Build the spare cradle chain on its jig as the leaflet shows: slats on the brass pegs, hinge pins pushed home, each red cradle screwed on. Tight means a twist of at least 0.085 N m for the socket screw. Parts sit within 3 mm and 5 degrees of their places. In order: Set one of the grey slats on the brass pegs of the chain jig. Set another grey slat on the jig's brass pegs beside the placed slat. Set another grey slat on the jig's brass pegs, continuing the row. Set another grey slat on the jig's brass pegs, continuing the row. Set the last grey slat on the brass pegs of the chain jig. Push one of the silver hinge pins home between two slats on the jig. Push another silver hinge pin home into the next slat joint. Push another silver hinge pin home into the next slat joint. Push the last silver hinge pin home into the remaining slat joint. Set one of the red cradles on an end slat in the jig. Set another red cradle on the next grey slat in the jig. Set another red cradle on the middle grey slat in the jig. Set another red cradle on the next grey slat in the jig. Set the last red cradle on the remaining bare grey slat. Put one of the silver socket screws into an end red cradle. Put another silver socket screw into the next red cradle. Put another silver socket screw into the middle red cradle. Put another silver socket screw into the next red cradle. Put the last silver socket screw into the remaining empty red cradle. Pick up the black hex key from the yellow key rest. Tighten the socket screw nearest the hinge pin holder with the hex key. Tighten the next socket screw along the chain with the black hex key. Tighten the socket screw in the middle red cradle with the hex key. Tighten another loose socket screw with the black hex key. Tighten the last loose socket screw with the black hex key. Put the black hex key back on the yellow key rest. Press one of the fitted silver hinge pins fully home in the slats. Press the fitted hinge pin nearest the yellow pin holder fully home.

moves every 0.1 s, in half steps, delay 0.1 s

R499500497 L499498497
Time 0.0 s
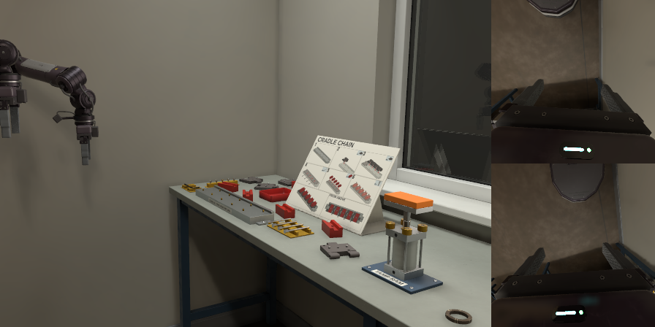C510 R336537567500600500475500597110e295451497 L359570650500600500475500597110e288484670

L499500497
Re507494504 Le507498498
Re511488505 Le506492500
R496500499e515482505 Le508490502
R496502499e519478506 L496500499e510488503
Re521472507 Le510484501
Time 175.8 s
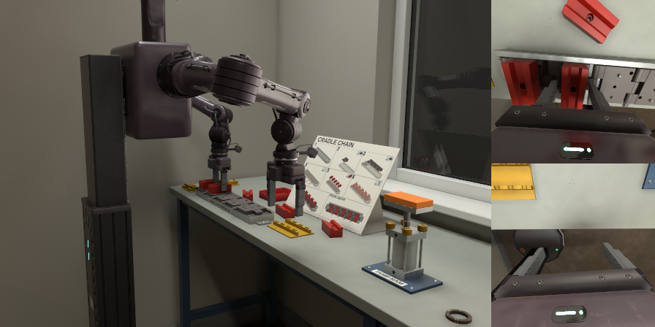C510 R523587553499600500554500416110e490501491 L473606697500600500546500411060e416504732

L498478499
L498472499
L504470501500492500500
L517474505500480500500
L531482510500466500500
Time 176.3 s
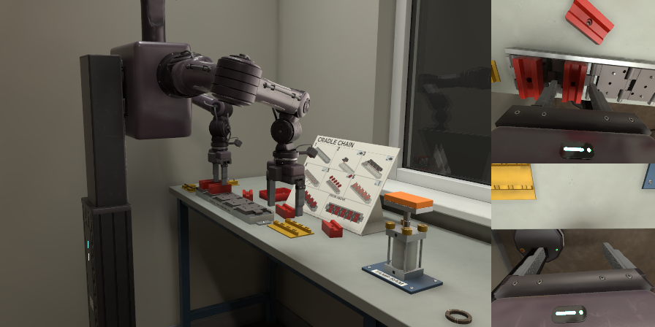C510 R523587553499600500554500416110e490501491 L474599698500600500550500413060e415502732

L541488515500452500500
L551492518500442500500
L557496520500434500500
L559502520500432500500e548502488
L559506520501432498500
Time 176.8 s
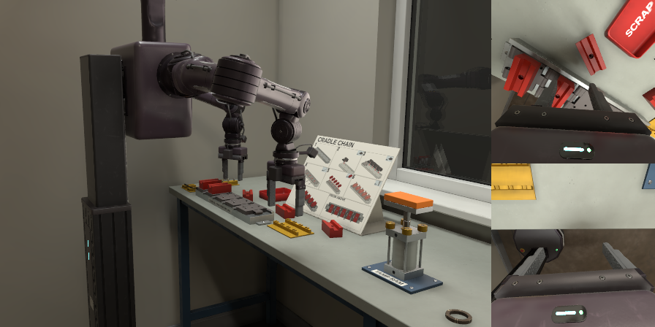C510 R523587553499600500554500416110e490501491 L488597702500600500587500450060e423503731

L553516517501438498500
L546530514500446500500
L532536512500460500500
L517536507501478498500
L505528504501492498500
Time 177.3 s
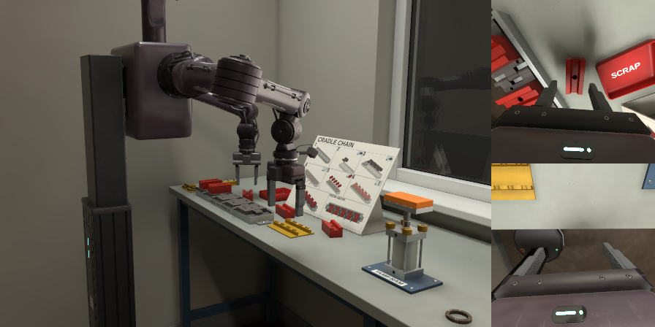C510 R523587553499600500554500416110e490501491 L500604706500600500600500497060e434507726

hold
hold
hold
hold
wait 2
L495500503
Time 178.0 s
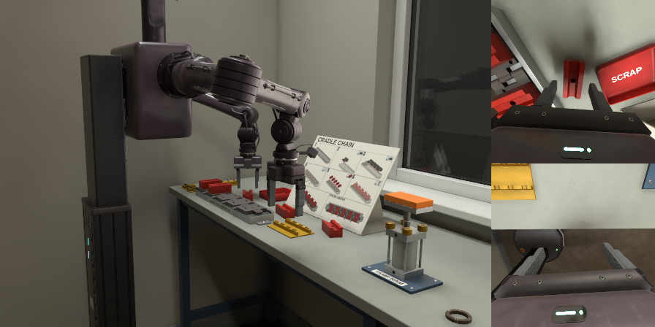C510 R523587553499600500554500416110e490501491 L501607706500600500600500499060e435509726

hold
hold
hold
L498508499
L500518500
L500524500500498500500
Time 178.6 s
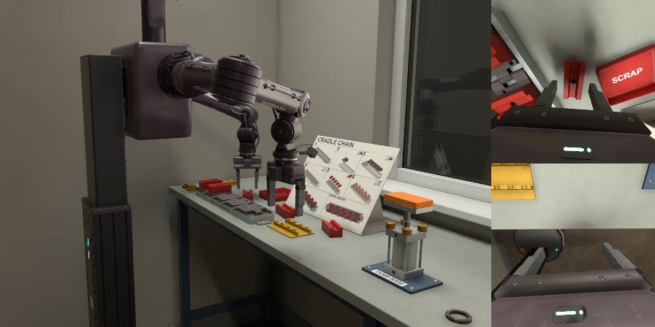C510 R523587553499600500554500416110e490501491 L501608707500600500600500499060e435509726

L498528499
L496526499
L498520499500500500500
L498510499
hold
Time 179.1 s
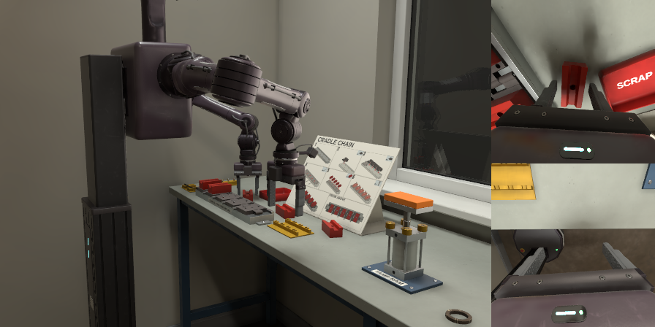C510 R523587553499600500554500416110e490501491 L501614707500600500600500500060e437513724

L497500501
hold
L497500501500500500460
L498498499500500500460
L496498499500500500460
hold
L497498501500500500460
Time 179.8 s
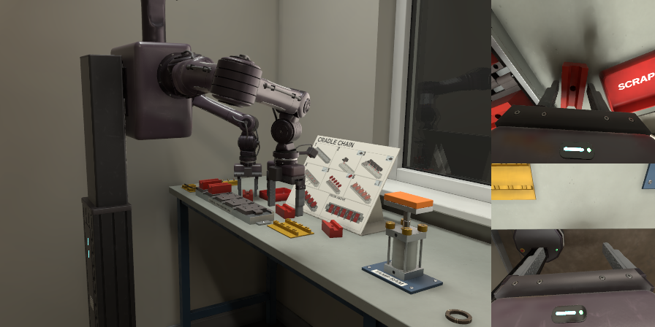C510 R523587553499600500554500416110e490501491 L501615707500600500600500500046e437513724

L497498501500500500460
L498496499
L498486499
L498472499
L496458499
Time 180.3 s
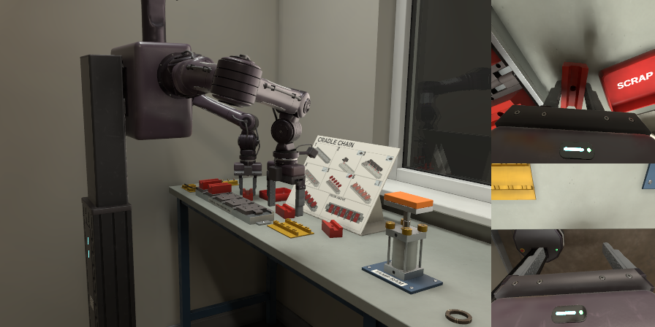C510 R523587553499600500554500416110e490501491 L501613707500600500600500500040e437512724

L497446497500504500500
L494442492500510500500
L488442486500516500500e496468507
L482448476500526500500e498464506
L477456468500536500500e496462505
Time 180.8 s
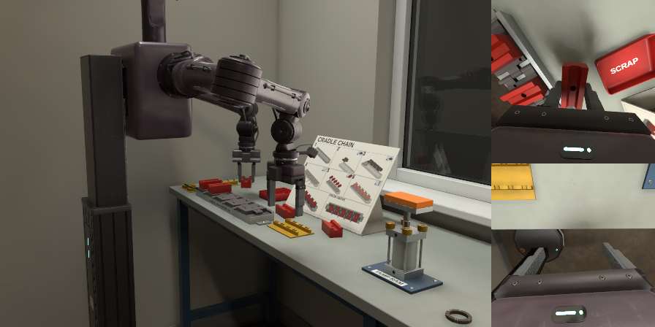C510 R523587553499600500554500416110e490501491 L499599704500600500599500490040e434506727

L469470459500546500500e494470505
L467482452500552500500e499480502
L464492447499558502500
L464496447499560502500
L464502447498558499500
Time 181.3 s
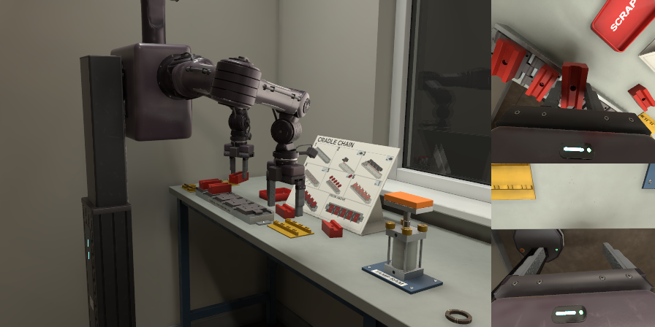C510 R523587553499600500554500416110e490502491 L492593693500600501586501449040e433499728

L466508449498554499500
L468516454500550500500
L472526462500542500500
L481530475500526500500
L489528488498512499500
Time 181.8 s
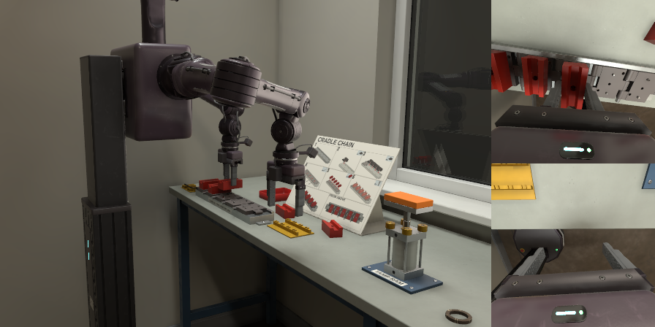C510 R523587553499600500554500416110e490502491 L483598679500600501550501413040e435500727

L495518496
L497506501500502500500
hold
hold
hold
L498500499
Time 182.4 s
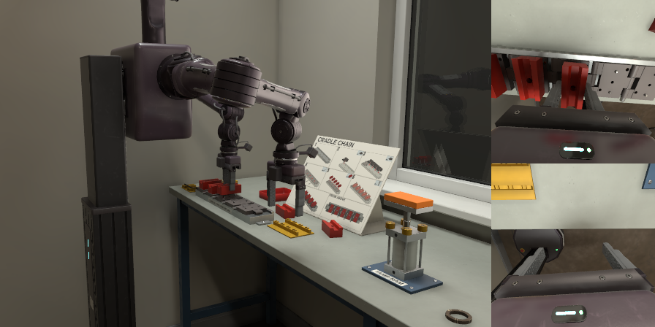C510 R523587553499600500554500416110e490502491 L483601678500600500546500411040e436503726

L500502500
L500504500
L498506499
L498506499
L497506501
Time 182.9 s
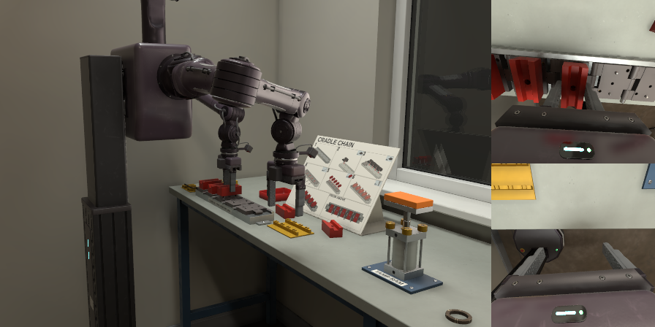C510 R523587553499600500554500416110e490502491 L483603678500600500546500411040e436503726

L497508501
L497508501
L497508501500498500500
L497508501
hold
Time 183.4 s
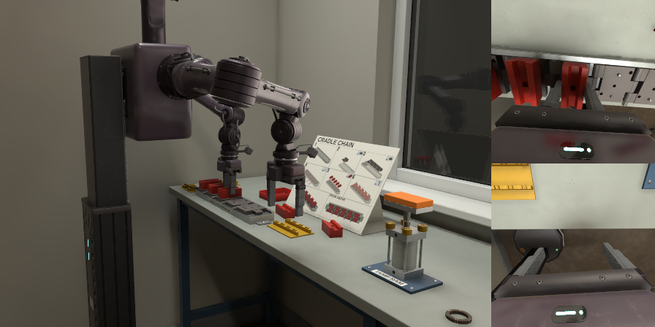C510 R523587553499600500554500416110e490502491 L483605678500600500547500412040e437505726

L498502499
hold
hold
L497498501
hold
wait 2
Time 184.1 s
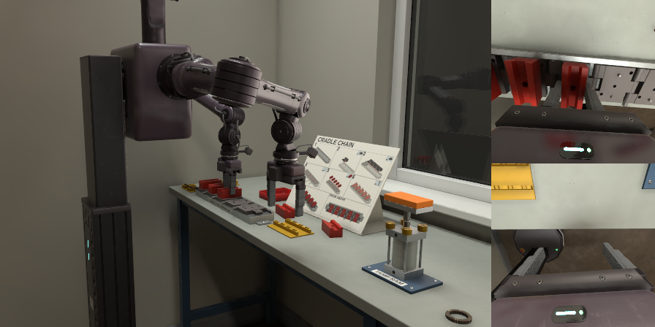C510 R523587553499600500554500416110e490502491 L483605678499600500547500412040e437505726

R497498501500500500460 L497500501500500500520
R497498501500500500460
R497498501500500500460
hold
R498498499500500500463 L498500499
hold
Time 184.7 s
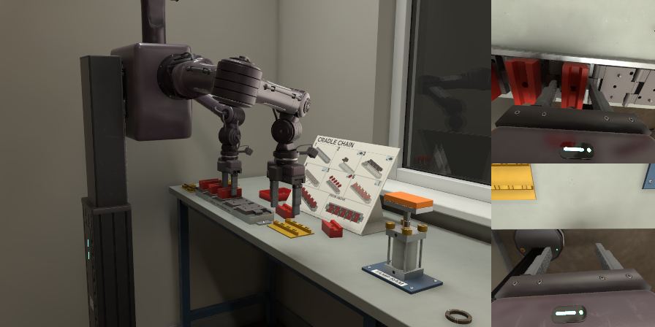C510 R523587553499600500554500416083e490502491 L483605678499600500547501412060e437505726

hold
hold
hold
hold
R501500504501498498500 L497492501
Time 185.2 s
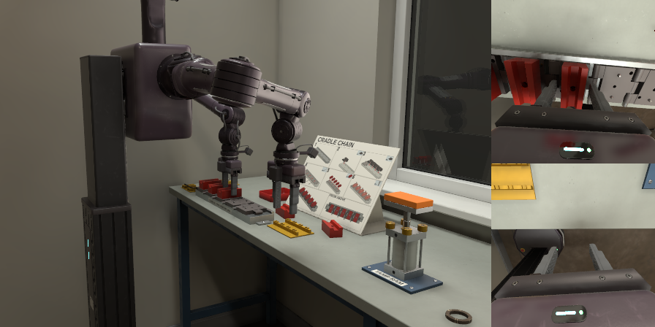C510 R523587553499600500554500416060e490502491 L483605678499600500547501412060e437505726

R508502513501492498500 L497472501501500498500
R519506525500482500500 L492460504501498498500
R537514543500468500500 L481466513500492500500
R550518560500460500500 L469476524500486500500
R555520565500456500500 L456482534498480499500
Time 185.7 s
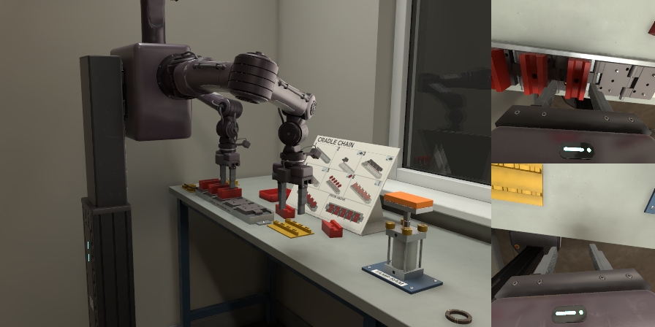C510 R530590560499600500568500427060e499499495 L480598680500600501550501414060e434502727

R556520568501454498500 L445484542498474499500
R556518568501454498500 L435484547500470500500
R557518566501454498500 L431486547500470500500
R559520567501452498500 L430488549500468500500
R559522565500452500500 L429488551500468500500
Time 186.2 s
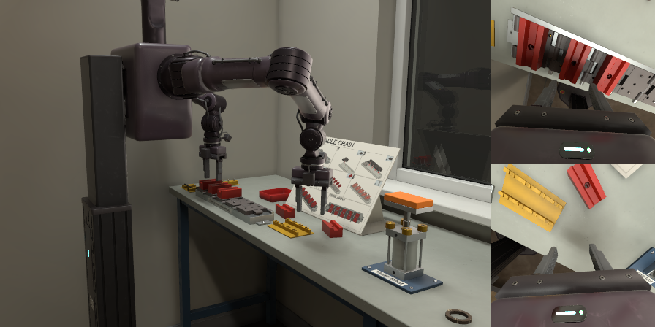C510 R546596579500600499593500464060e520495515 L465594692500600500571499430060e412500733

R558520564502456501500 L431488554500468500500
R554522561503458499500 L431488554500466500500
R548524553501460498500 L429488551500466500500
R539526544501468498500 L430488549502468501500
R526524529501478498500 L433488546502470501500
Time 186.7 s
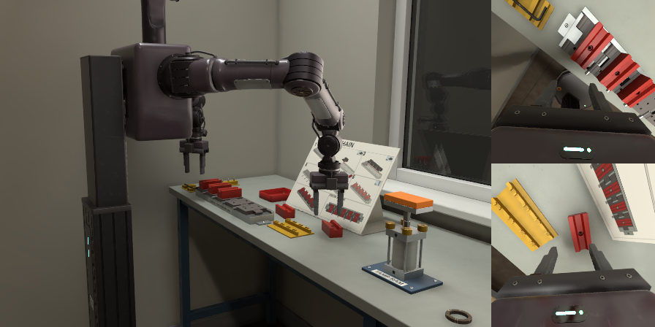C510 R562603595500600500600500504060e531496537 L446591707501600500590499456060e381499729

R515520513500488500500 L444490539500474500500
R505510504 L460492527500482500500
R501502498 L478496516500490500500
L490498505499496502500
hold
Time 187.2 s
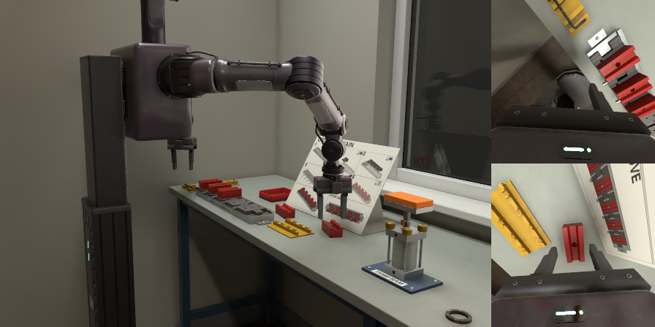C510 R565607599500600500599500512060e532498544 L435589715501600500596499473060e364499721

hold
hold
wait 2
R499498496 L499498496
hold
hold
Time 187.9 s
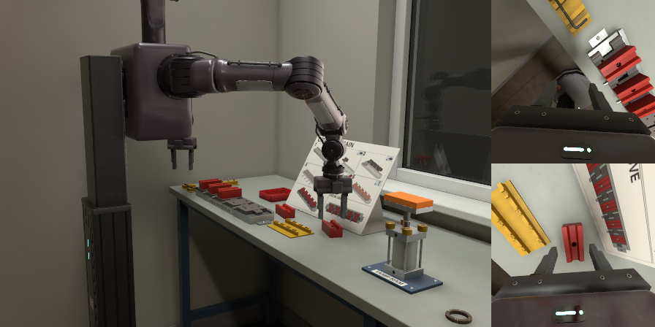C510 R565606598500600500599500511060e532498544 L434589715500600500596500473060e364499721

R499500497
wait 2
R498506499
R498516499501498498500
R501526498
R501530498
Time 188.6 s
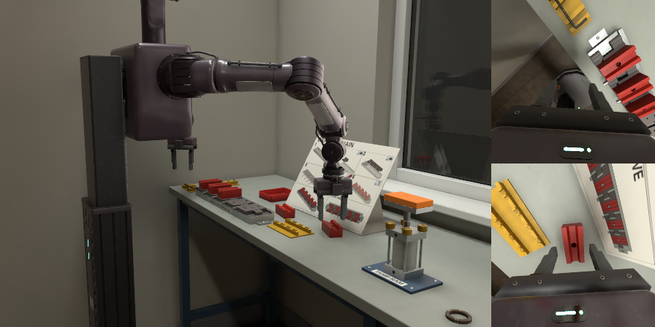C510 R565608598500600500599500512060e532499544 L435589715500600500596500473060e364499721

R499528497
R499522497
R499514497
hold
hold
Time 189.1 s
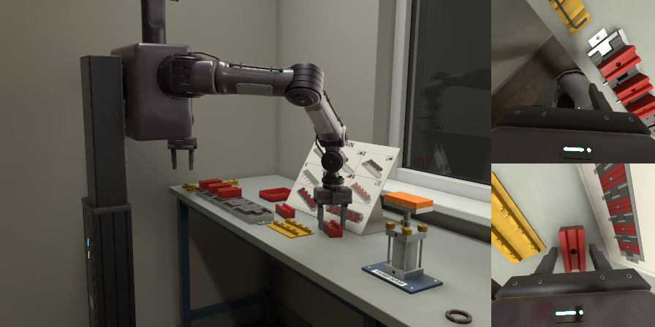C510 R565615598500600500599500512060e533503546 L435589715500600500596500473060e364499721

R498498499502498501460
R500498500502498501460
R501498498500500500460
hold
hold
